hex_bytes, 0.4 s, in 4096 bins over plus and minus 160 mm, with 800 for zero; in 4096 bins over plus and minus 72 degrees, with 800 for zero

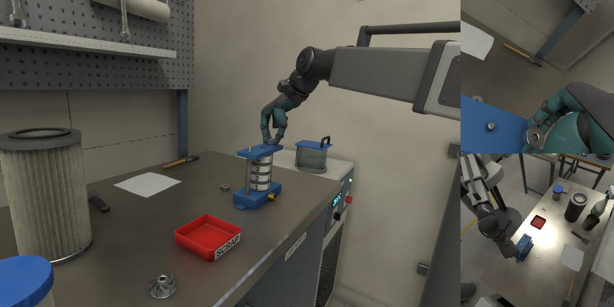R 125 157 747, 1 100 -1, -57 1 82, 19, tips 15 31 121, 24 64 123, 6 65 122, -8 28 65, -17 31 57. Base. Camera 319, 1 26 96, 100 -4 0

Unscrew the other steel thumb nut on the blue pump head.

7EB7FE7F07F77FD2F1F427F77A283680483B80680683281A7F58147EC800800800800800800
